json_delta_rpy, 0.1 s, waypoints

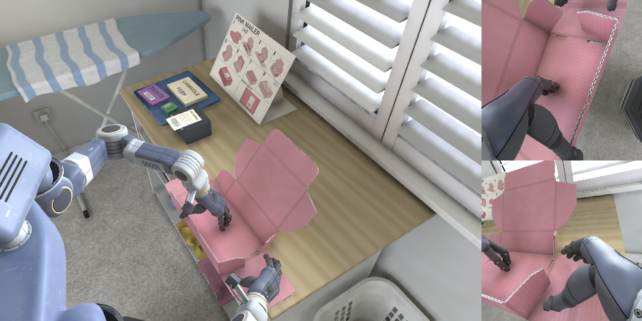R 471 -99 808, 6 77 -63, 100 0 9, 89, tips 15 -5 124, 21 100 126, 4 100 125, -12 100 122, -28 99 105. L 432 114 798, -32 23 -92, -76 52 39, 96, tips 15 19 119, 21 -112 121, 4 -113 121, -12 -114 118, -28 -111 97. Base. Camera 181 -528 1773, 36 59 -72, 85 -52 -1

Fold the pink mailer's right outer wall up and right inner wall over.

{"right": {"position": {"x": -40.9, "y": -60.5, "z": -3.6}, "rotation": {"roll": 5.4, "pitch": -0.6, "yaw": -3.8}, "grip": 0.67, "thumb": {"thumb_x": 0.0, "thumb_y": 11.7, "thumb_z": 0.0}, "index": {"index_x": 0.0, "index_y": -11.5, "index_z": 0.0}, "middle": {"middle_x": 0.0, "middle_y": -12.5, "middle_z": 0.0}, "ring": {"ring_x": 0.0, "ring_y": -13.8, "ring_z": 0.0}, "little": {"little_x": 0.3, "little_y": -9.3, "little_z": 4.2}}, "left": {"position": {"x": -1.0, "y": 1.3, "z": -9.7}, "rotation": {"roll": 1.4, "pitch": 2.8, "yaw": -0.1}, "thumb": {"thumb_x": -1.5, "thumb_y": -0.1, "thumb_z": 0.0}, "index": {"index_x": 0.4, "index_y": -3.4, "index_z": -2.4}, "middle": {"middle_x": -1.1, "middle_y": -19.1, "middle_z": -5.0}, "ring": {"ring_x": -0.1, "ring_y": -0.6, "ring_z": -1.0}, "little": {"little_x": 0.1, "little_y": -0.9, "little_z": -0.3}}, "base": {"forward": 0.2, "left": 0.5, "turn_left": 0.0}}
